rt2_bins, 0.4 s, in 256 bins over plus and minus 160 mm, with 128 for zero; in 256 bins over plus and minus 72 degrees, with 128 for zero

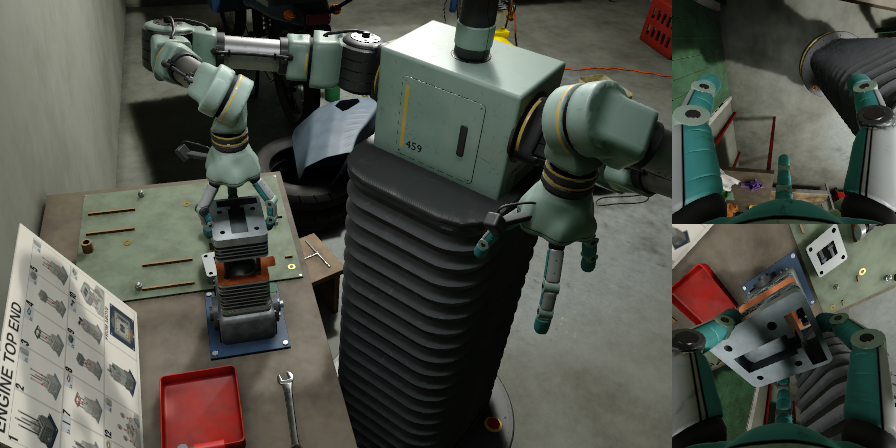R 395 -215 250, 0 1 -100, -99 12 0, 94, tips 0 -61 147, 42 23 147, -50 28 147. L 339 301 386, 0 0 -100, 0 -100 0, 142, tips 0 82 147, 71 -41 147, -71 -41 147. Base. Camera 993 471 971, -61 -47 -63, -63 77 3

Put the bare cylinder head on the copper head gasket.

0 128 128 104 128 128 128 113 128 128 128 128 128 128 128 128 128 128 128 128 128 128 128 0 128 128 128 128 128 128 128 128 128 128 128 128
